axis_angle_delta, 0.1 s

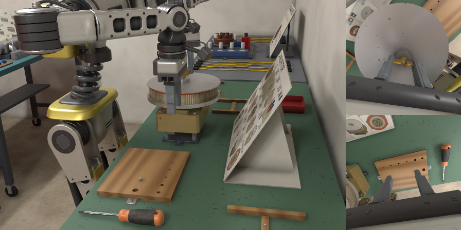R 365 -296 213, 0 0 -100, 1 -100 0, 50. L 319 15 217, 7 -12 -99, -86 -50 1, 41. Base. Camera 586 -1163 529, -24 90 -36, 97 24 -4

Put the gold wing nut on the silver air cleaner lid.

right position: 0.0 0.0 -0.1
left position: 0.1 0.0 0.0; rotation: 0.06 0.06 -1.00 0.5; gripper: 3.5
base: 0.0 0.0 0.0
